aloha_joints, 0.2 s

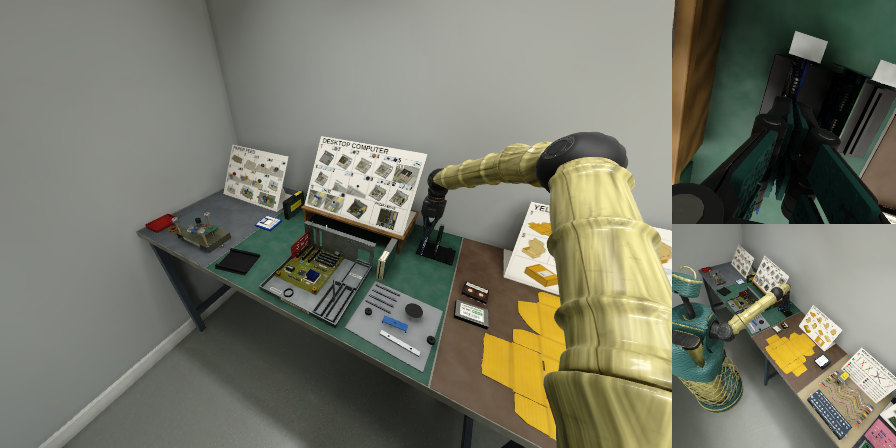R joints 115 35 21 62 -41 -60 40, 897 -545 102, -2 -2 -100, -64 -77 2, 1. Torso joints 722. Base. Head -10 35. Camera 137 -17 728, 81 -14 -58, -17 -98 0
[2.001, 0.619, 0.367, 1.090, -0.721, -1.044, 0.693, 0.01, 0.722, 0.000, 0.000, 0.000, -0.174, 0.612]

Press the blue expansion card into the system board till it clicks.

[2.012, 0.625, 0.377, 1.094, -0.733, -1.055, 0.696, 0.00, 0.722, 0.000, 0.000, 0.000, -0.172, 0.611]
